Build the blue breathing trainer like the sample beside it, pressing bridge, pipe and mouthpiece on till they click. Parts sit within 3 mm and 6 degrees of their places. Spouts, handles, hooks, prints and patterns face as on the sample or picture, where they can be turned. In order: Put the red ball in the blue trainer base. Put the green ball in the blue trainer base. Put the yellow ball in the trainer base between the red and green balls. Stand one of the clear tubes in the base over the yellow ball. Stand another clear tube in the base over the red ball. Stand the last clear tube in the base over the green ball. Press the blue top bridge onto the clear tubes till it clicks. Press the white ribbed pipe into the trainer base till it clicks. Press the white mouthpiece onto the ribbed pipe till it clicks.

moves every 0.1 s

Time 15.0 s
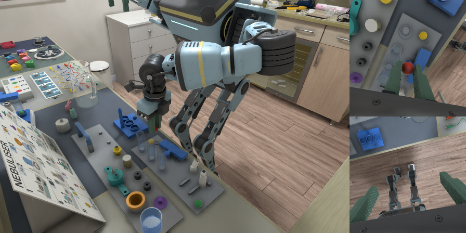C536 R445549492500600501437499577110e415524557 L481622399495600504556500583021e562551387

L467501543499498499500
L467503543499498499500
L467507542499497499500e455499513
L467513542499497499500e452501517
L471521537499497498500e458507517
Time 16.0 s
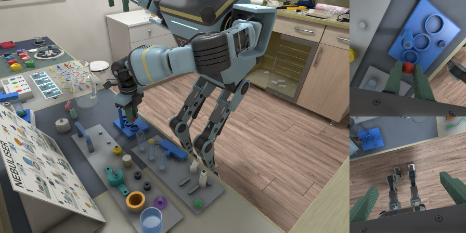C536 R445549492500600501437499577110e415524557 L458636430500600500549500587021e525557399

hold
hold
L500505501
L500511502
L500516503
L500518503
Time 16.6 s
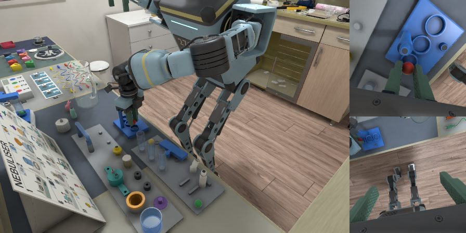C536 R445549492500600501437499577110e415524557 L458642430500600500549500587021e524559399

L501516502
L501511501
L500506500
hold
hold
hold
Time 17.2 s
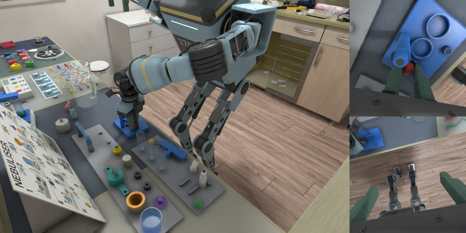C536 R445549492500600501437499577110e415524557 L458646431500600500549500587021e523562400

L500500500500500500507
hold
hold
hold
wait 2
L500491500
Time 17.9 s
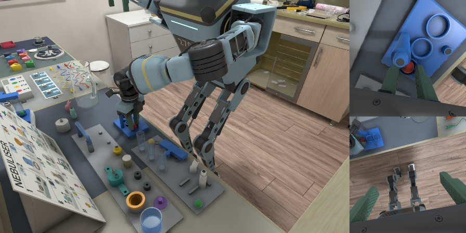C536 R445549492500600501437499577110e415524557 L458646431500600500549500587028e523562400

L501481499e502486499
L504467494500499500500
L509459489500498500503
L516460478500497500500
L523467468500497500500e534482485
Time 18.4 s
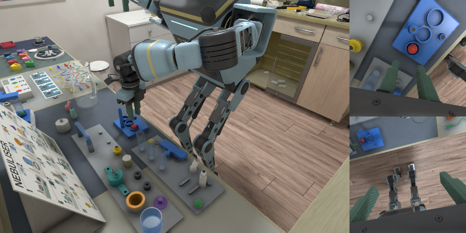C536 R444549493500600501437499577110e415524557 L462629425500600500547500588031e531553396

L528478461e539488484
L531486458500498500500e542492486
L531493457
L531496456500498499500
L531498456
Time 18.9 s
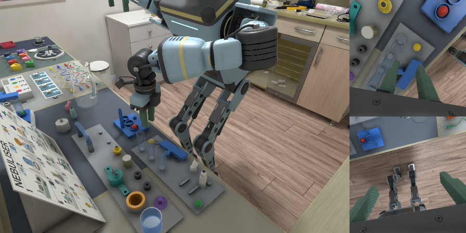C536 R445549492500600501437499577110e415524557 L478621402500600500543500590031e553550389

L532500456500498500500e538504494
L533501455e536504496
L532500455500498500500e531504498
L532501456500498499500e527505499
L531500456500498500500e524505500
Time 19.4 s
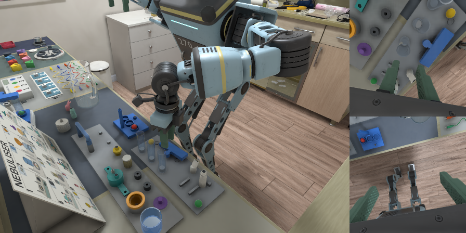C536 R445549492500600501437499577110e415524558 L496621378500600500540500591031e572552387

L531501456e522504501
L532504455500499500500e519505501
L531507456500498500500e515506501
L530512458e510506501
L527521462500498500500e504511500
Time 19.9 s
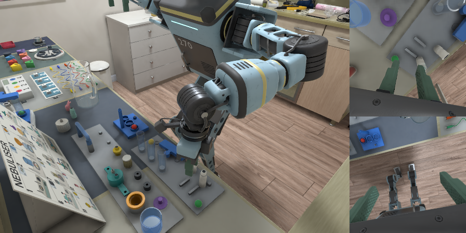C536 R445549492500600501437499577110e415524557 L512624356499600500538500593031e582555388

L522528469499497500500e501512499
L514528480
L505520492499499500500
L501511498
L500504500500499500500
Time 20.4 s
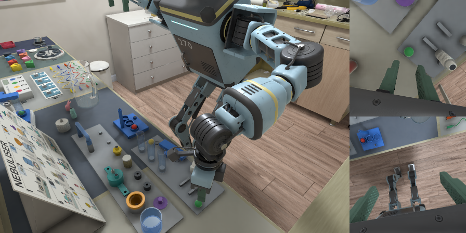C536 R444549492500600501437499577110e415524557 L520636345500600500535500594031e581560387

hold
hold
L498505501
L496513502
L495522502
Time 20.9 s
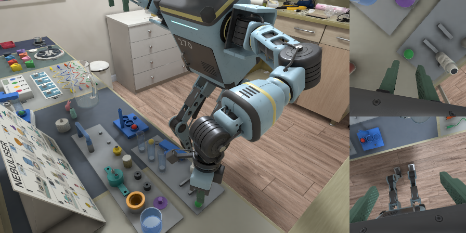C536 R445549492500600501437499577110e415524557 L519639345499600500534500594031e580561387

L494528502
L496525501
L499518500
L500508500
hold
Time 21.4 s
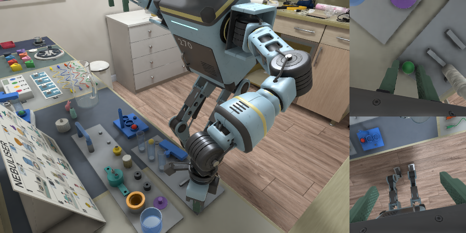C536 R445549492500600501437499577110e415524557 L517650346500600500534500594031e576566387

hold
L500500500500500500488
hold
hold
hold
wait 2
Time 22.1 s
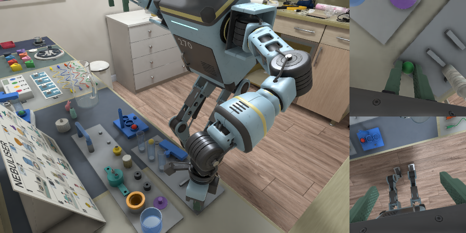C536 R445549492500600501437499577110e415524557 L517650346499600500534500594021e576566387

L500491500
L500481501500498500500e504489500
L497466504500494500500
L494455508500490499500
L489451516500488500500
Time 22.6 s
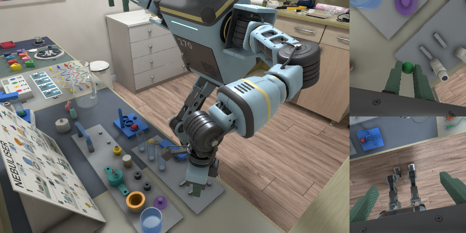C536 R445549492500600501437499577110e415524557 L516636347500600500526500596021e579560387

L484456524500487500500
Re500500499 L477464532500487500500e496483501
L472473538500488499500e488484500
L470483542500489499500e486489500
L469491544500489500500e483491500
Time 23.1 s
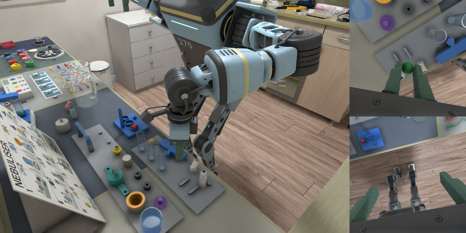C536 R444549492500600501437499577110e415524557 L502618368500600499502501600021e577552387

L468496545500489500500
L467498544500490500500
L468500545500491500500
L468500545500490500500e469492503
L467500545500490500500e465491505
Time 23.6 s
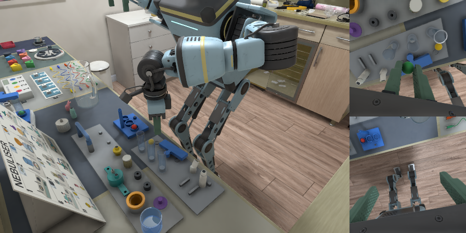C536 R445549492500600501437499577110e415524557 L484617392500600499482501598021e562548388

L467500545500490501500e462493507
L468501545501491500500e464496508
L468499545500491500500e461496511
L468500545500490501500e460495514
L468501545500490501500
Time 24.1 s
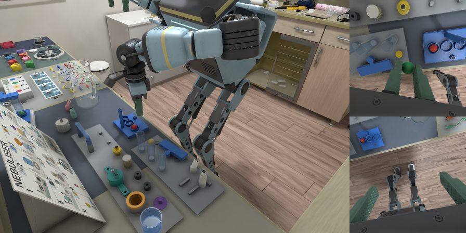C536 R444549492500600501437499577110e415524557 L466617417500600500465500594021e540545393

L467499545500490500500
L467500545500490500500
L468500544500491501500e459498526
L469502543500491501500e462497528
L475510536500491501500
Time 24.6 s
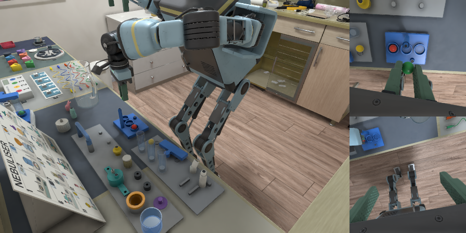C536 R445549492500600501437499577110e415524557 L449618441500600500449500586021e518544406

L482522526500491500500
L491536512500491500500
L497544503500492501500
L500538499500494501500
L500524499500496501500e496511502
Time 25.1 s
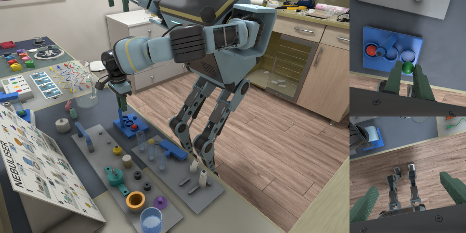C536 R445549492500600501437499577110e415524557 L446635446500600500438500578021e510555411

L501512500500498500500
L500504500500499500500
hold
hold
hold
L500504500
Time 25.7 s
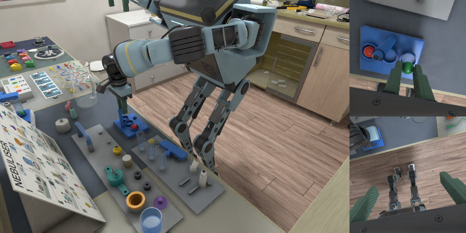C536 R445549492500600501437499577110e415524557 L446638446500600500436500577021e509556412

L500508501
L500513501
L500514501
L500513501
L500509500
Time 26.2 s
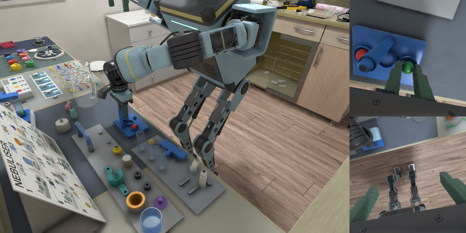C536 R445549492500600501437499577110e415524557 L446645447500600500436500577021e508560412

L500505500
hold
hold
hold
L500500500500500500507
hold
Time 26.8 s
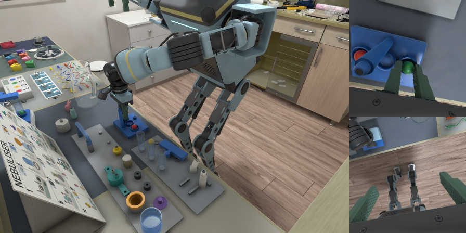C536 R445549492500600501437499577110e415524557 L446646447500600500436500577027e508561412

hold
hold
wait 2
L500491500
L501481499500501500500
L505467494500504500500e509477493
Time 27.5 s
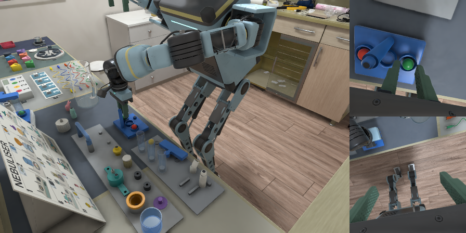C536 R444549492500600501437499577110e415524557 L446642447500600500436500577028e509559412

L511458489500508500503
L521461478500509500500
L530472469501509499500
L535483463501508499500e541488473
L537492461500507500500e543491475
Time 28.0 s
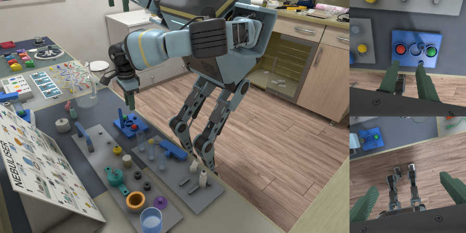C536 R445549492500600501437499577110e415524557 L456625435500600500448500585031e525547400

L538501460500506500500e544497477
L538507461500507499500
L535516463500508499500
L529524469500508499500
L519525481500507499500
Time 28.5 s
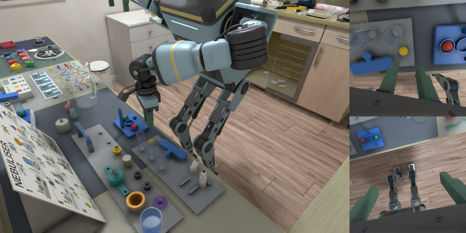C536 R445549492500600501437499577110e415524557 L476629415500600500460500592031e547550390

L508520492500505500500
L502511498
hold
hold
hold
L498507501
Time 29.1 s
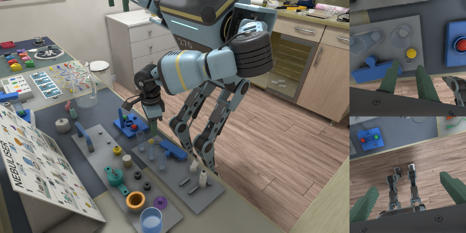C536 R445549492500600501437499577110e415524557 L480636411500600500466500594031e549553389

L496514501e491504502
L495523502e487507503
L494528502e487512503
L496525501e491513502
L498518501e495511501
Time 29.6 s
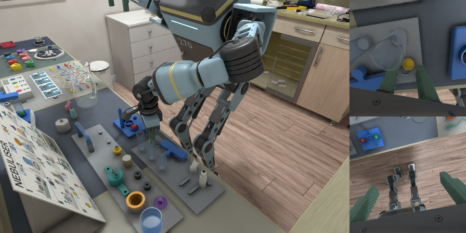C536 R445549492500600501437499577110e415524557 L477647412500600500465500594031e543558390

L500509500
L500502500
hold
L500500500500501500488
hold
